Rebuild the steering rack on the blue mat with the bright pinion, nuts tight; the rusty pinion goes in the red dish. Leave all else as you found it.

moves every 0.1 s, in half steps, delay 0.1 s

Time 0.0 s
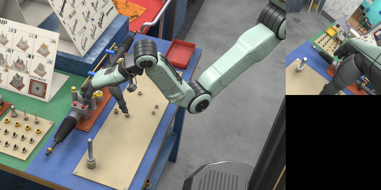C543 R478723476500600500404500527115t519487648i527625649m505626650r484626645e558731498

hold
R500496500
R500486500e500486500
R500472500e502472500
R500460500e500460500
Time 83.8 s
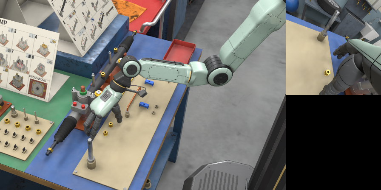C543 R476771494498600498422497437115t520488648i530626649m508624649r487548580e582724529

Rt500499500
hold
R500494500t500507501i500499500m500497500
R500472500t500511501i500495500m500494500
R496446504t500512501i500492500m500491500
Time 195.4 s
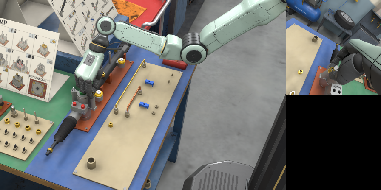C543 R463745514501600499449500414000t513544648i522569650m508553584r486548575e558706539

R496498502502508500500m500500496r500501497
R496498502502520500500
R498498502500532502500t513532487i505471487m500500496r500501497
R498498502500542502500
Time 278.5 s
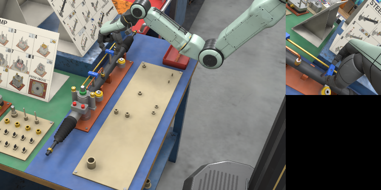C543 R476746587499600501406498535023t520527649i520585650m508553579r487550570e581722553

R502498500t500491500i500509500m500499507r500499506
R502478500t500492500i500508500m500500507r500499507
R508458500m500500507r500499506
R536458498r500499504
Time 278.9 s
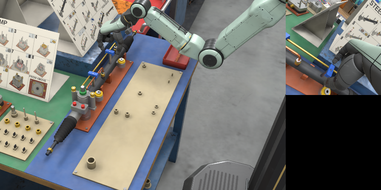C543 R476744587499600501406498535036t520518649i520594650m508552585r487549575e580721553

R566470497m500500503
R592478493498500498500
R604478493r500500501
R608480494
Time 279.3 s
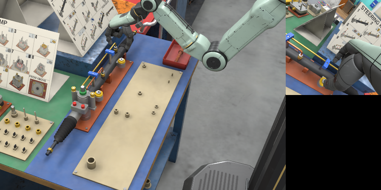C543 R488736586498600501406498535039t520516649i520596650m508552589r487548579e587725552

R604482495498500496500
R588484493
R566488497
R536496498
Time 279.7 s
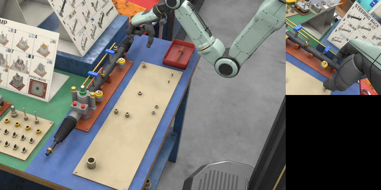C543 R510732584499600500406499535039t520516649i520596650m508552589r487548580e600730549

hold
hold
R498500500
hold
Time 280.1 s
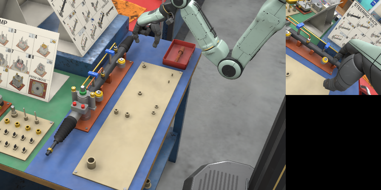C543 R515731584500600500406500535039t520516649i520596650m508552589r487548580e602731549

hold
hold
hold
hold
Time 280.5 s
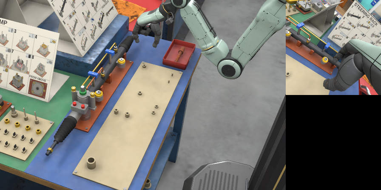C543 R515731584500600500406500535039t520516649i520596650m508552589r487548580e602731549

hold
hold
hold
hold
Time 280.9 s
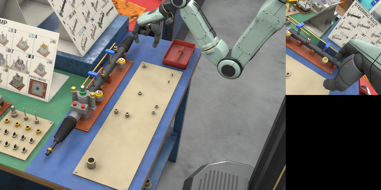C543 R515731584500600500406500535039t520516649i520596650m508552589r487548580e602731549

hold
hold
hold
hold
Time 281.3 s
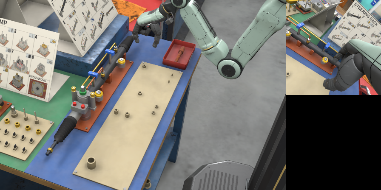C543 R515731584500600500406500535039t520516649i520596650m508552589r487548580e602731549

done
